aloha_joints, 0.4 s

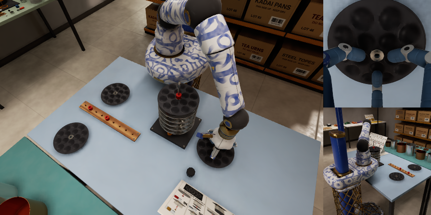R joints -45 57 12 87 -17 38 -113, 368 416 806, -1 -1 -100, -100 4 1, 37, tips 0 -28 133, 22 13 132, -23 13 133. Torso joints 582. Base. Camera 721 378 1515, -48 -32 -82, -52 85 -3
[-0.786, 1.001, 0.215, 1.525, -0.294, 0.661, -1.966, 0.26, 0.000, -0.028, 0.133, 0.022, 0.013, 0.132, -0.023, 0.013, 0.133, 0.582, 0.000, 0.000, 0.000]

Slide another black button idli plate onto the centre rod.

[-0.793, 1.038, 0.209, 1.509, -0.303, 0.638, -1.958, 0.17, 0.000, -0.021, 0.133, 0.016, 0.009, 0.133, -0.016, 0.009, 0.133, 0.582, 0.000, 0.000, 0.000]
